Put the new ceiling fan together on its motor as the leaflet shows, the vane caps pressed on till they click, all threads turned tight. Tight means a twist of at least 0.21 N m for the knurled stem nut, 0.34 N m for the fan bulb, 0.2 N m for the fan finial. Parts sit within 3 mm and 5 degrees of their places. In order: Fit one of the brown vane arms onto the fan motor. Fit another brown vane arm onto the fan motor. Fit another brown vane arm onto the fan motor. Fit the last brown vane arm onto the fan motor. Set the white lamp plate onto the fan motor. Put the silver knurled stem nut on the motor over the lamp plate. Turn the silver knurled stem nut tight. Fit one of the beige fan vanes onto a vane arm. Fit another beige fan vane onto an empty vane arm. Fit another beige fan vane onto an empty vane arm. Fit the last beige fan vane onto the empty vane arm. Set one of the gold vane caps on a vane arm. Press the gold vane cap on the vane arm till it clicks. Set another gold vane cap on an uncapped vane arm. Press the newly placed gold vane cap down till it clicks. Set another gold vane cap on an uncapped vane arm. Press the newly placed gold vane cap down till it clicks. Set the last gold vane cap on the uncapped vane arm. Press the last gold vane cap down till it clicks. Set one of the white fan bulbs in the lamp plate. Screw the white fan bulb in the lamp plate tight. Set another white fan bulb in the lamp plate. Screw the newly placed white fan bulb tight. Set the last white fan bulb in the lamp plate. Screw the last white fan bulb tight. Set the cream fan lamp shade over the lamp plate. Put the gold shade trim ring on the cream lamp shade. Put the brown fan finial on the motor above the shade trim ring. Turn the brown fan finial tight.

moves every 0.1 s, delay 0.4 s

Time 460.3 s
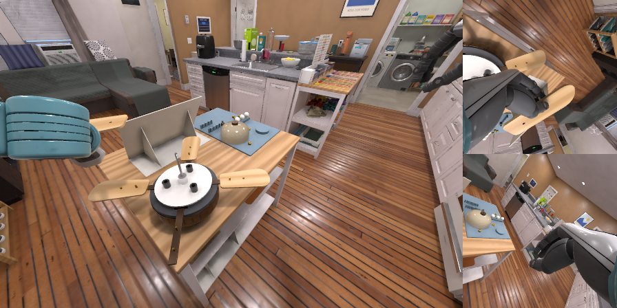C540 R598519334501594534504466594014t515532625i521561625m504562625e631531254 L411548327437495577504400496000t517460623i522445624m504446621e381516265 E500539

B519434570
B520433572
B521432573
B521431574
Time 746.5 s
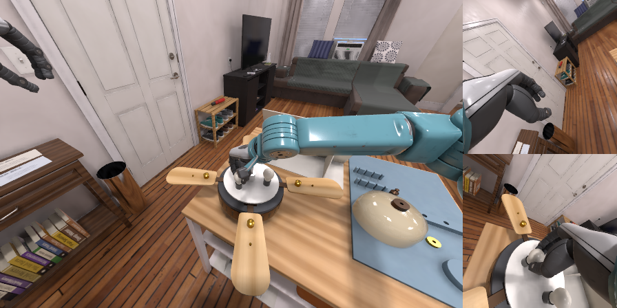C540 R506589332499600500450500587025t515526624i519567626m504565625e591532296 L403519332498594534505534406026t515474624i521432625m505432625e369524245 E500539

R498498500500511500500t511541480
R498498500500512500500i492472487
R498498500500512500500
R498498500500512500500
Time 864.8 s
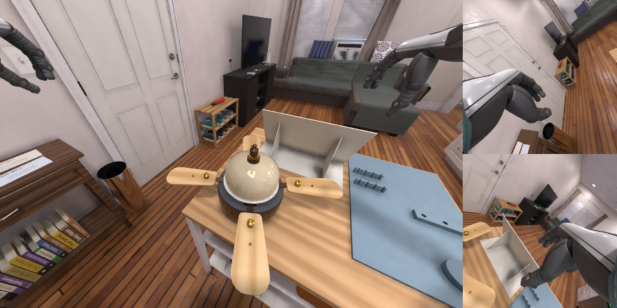C540 R587524335501595530505470595083t515498624i521596625m504596625e630522252 L403519332498594534505534406026t515474624i521432625m505432625e369524245 E500539

hold
R500501500
hold
hold
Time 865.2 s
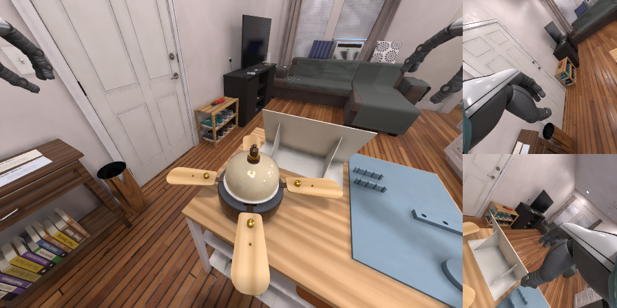C540 R597519334501594534504466594083t515498624i521596625m504596625e632525248 L403519332498594534505534406026t515474624i521432625m505432625e369524245 E500539

hold
hold
hold
hold
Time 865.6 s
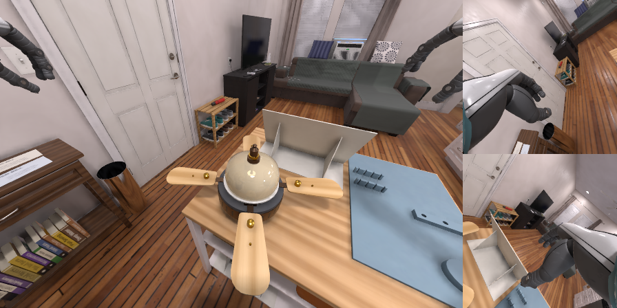C540 R597519334501594534504466594083t515498624i521596625m504596625e632525248 L403519332498594534505534406026t515474624i521432625m505432625e369524245 E500539

hold
hold
hold
hold
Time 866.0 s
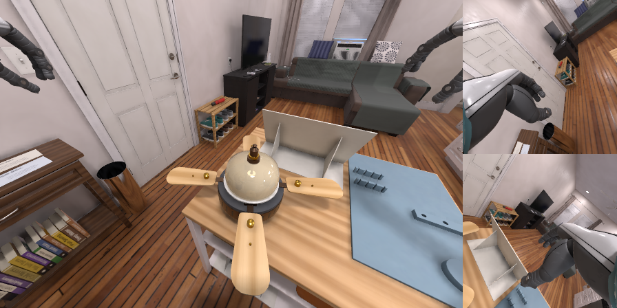C540 R597519334501594534504466594083t515498624i521596625m504596625e632525248 L403519332498594534505534406026t515474624i521432625m505432625e369524245 E500539

done
